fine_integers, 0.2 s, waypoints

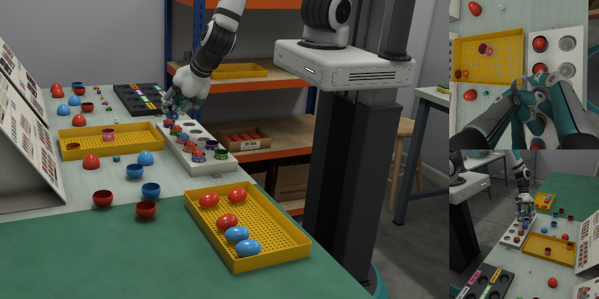R 517 47 114, 30 -44 -84, -51 67 -54, 20, tips 0 29 98, 23 -5 147, 5 -12 114, -6 -11 115, -23 -7 147. Camera 815 1249 527, -32 -86 -39, -94 33 5
51704,4671,11426,-9086,27303,-8054,2011,0,2899,9799,2349,-535,14717,527,-1178,11446,-579,-1081,11537,-2300,-655,14723

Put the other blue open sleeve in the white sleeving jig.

46953,6272,11195,-8130,27469,-8559,2230,0,2798,10022,822,-352,13978,-774,-1287,10160,751,-1307,10300,-655,-518,13960
